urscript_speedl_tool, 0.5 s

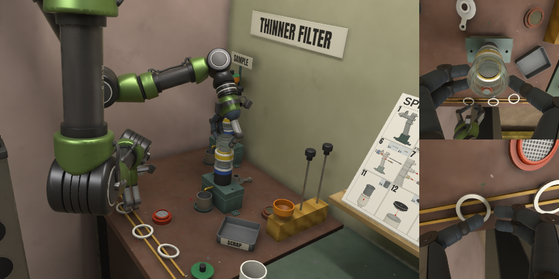R -207 662 941, 1 100 -2, 48 -2 -88, 14, tips 0 -16 130, 12 15 130, -12 15 131. L 74 484 1034, 0 100 0, 49 0 -87, 49, tips 0 33 131, 12 -33 132, -12 -33 133. Base. Camera 695, 2 42 91, 100 -5 0

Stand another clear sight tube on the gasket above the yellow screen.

speedl(in_tool([0.000, -0.001, 0.035, -0.05, 0.00, 0.00]), a=5) # right
rq_move(228) # right
set_thumb([0.000, 0.000, 0.000]) # right
set_index([0.000, 0.000, 0.000]) # right
set_middle([0.000, 0.000, 0.000]) # right
speedl(in_tool([0.000, 0.000, 0.014, 0.00, 0.00, 0.00]), a=5) # left
rq_move(187) # left
set_thumb([0.000, 0.000, 0.000]) # left
set_index([0.000, 0.000, 0.000]) # left
set_middle([0.000, 0.000, 0.000]) # left
set_base([0.000, 0.000, 0.000])
